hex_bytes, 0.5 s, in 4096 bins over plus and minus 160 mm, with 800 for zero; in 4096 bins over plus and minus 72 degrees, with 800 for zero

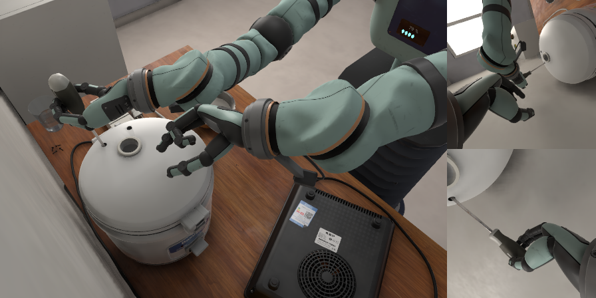R -239 385 383, -84 11 52, -51 12 -85, 23, tips 12 20 104, 20 56 105, 5 56 105. L -65 351 247, -81 47 -36, 41 0 -91, 15, tips 13 -20 104, 13 -59 105, 5 -37 62. Camera 778, 1 80 59, 100 -1 0

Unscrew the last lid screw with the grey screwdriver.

8167617E35D07D3818E5180A8027F48008008008008008008017FD7FD800800800D00800800800800800800800800800
